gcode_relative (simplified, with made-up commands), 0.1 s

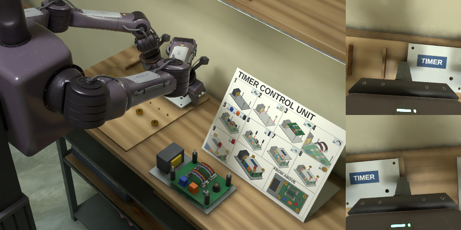R 665 -68 34, 32 -4 -95, -8 -100 1, 0. L 679 113 33, 32 -1 -95, -7 -100 -1, 0. Base. Camera -508 -1026 1307, 55 50 -66, 67 -74 0

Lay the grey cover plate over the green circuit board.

T1 G91 G1 X0.0 Y-0.2 Z1.9 A0.0 B0.0 C0.0 S0.1
T2 G91 G1 X0.1 Y0.3 Z1.7 A0.0 B0.0 C0.0 S0.1
